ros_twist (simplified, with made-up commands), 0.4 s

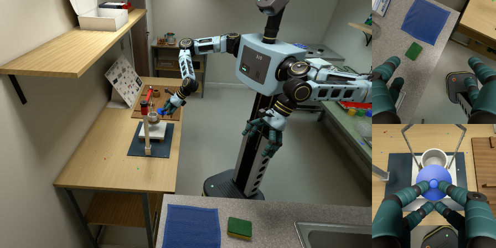R 524 -186 191, 52 -30 -80, -50 -87 0, 10, tips 19 -13 131, 19 13 131, -19 8 129, -19 -8 129. L 402 389 374, 42 -3 -91, -9 -100 0, 99, tips 19 58 131, 19 -57 131, -19 -58 131, -19 58 131. Base. Camera 909 777 886, -38 -70 -60, -89 45 4

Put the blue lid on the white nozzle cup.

right_twist: {linear: {x: 0.026, y: -0.017, z: -0.004}, angular: {x: 0.00, y: 0.00, z: 0.00}}
right_gripper: {position: 0.000}
right_thumb: {thumb_x: 0.000, thumb_y: 0.000, thumb_z: 0.000}
right_index: {index_x: 0.000, index_y: 0.000, index_z: 0.000}
right_middle: {middle_x: 0.000, middle_y: 0.000, middle_z: 0.000}
right_ring: {ring_x: 0.000, ring_y: 0.000, ring_z: 0.000}
left_twist: {linear: {x: 0.000, y: 0.000, z: 0.000}, angular: {x: 0.00, y: 0.00, z: 0.00}}
left_gripper: {position: 0.100}
left_thumb: {thumb_x: 0.000, thumb_y: 0.000, thumb_z: 0.000}
left_index: {index_x: 0.000, index_y: 0.000, index_z: 0.000}
left_middle: {middle_x: 0.000, middle_y: 0.000, middle_z: 0.000}
left_ring: {ring_x: 0.000, ring_y: 0.000, ring_z: 0.000}
cmd_vel: {linear: {x: 0.000, y: 0.000}, angular: {z: 0.000}}
